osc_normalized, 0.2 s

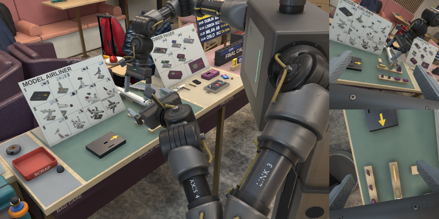R 545 -303 182, 16 24 -96, 80 -60 -1, 110. L 440 55 345, 51 -84 -19, -78 -55 30, 110. Base. Camera 319 826 787, 8 -85 -52, -100 -7 -3

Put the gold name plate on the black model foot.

[0.007, -0.097, 0.026, -0.040, 0.031, -0.047, -1.00, 0.000, 0.000, 0.000, 0.000, 0.000, 0.000, -1.00, 0.000, 0.000, 0.000]
